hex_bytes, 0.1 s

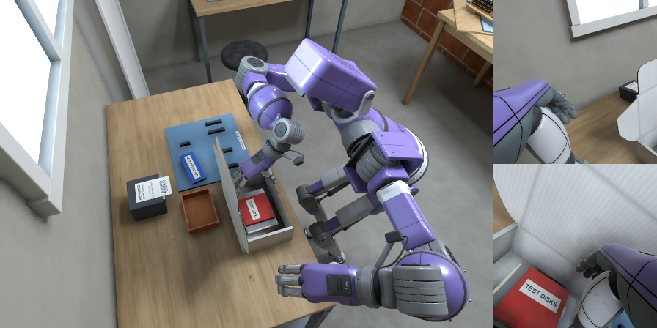R 10 824 556, 0 100 -1, -95 0 -32, 96, tips 15 -15 122, 21 108 123, 4 109 124, -12 109 120. L 98 640 219, -27 90 35, 96 26 8, 66, tips 15 -7 125, 21 -87 125, 4 -87 125, -12 -88 122. Base. Camera 938, -2 79 62, 100 2 0

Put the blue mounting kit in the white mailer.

6E17F77F57F781E7E2000800800800800800800800800800800800800800800800800800800506800800800800800800800800800800800800800800800
